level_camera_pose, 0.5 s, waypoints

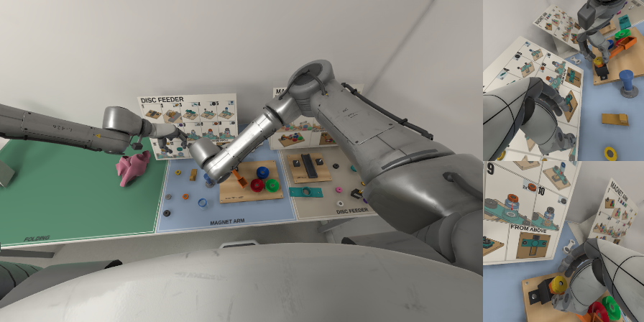R -56 610 386, 0 100 0, 64 0 77, 41, tips 14 22 134, 26 79 135, 7 79 135, -11 43 70. L -281 559 427, 1 100 0, -81 1 -58, 41, tips 14 -22 134, 25 -79 136, 7 -80 135, -11 -43 71. Base. Head -5 57. Camera 692, 0 84 54, 100 0 0
R486653347500600500564500577041t500500500i500500500m500500500r500500500 L430640357501600500419501442041t500500500i500500500m500500500r500500500 B500500500 E500500

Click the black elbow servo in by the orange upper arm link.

R492642349500600500564500577040r500500501
